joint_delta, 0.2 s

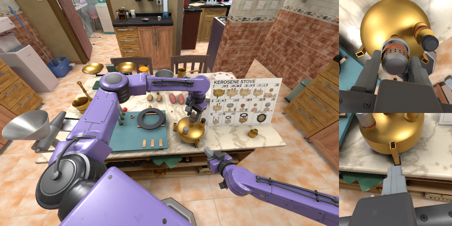R joints 91 39 54 125 -10 41 -99, 441 11 104, 53 63 -57, 77 -64 0, 0. L joints 97 35 78 86 -53 -98 65, 558 150 177, 0 0 -100, -26 -97 0, 47. Torso joints 769. Base. Head 31 49. Camera 117 40 702, 56 34 -75, 51 -86 0

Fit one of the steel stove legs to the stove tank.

L505500501500506495502507 B500500500 E499500
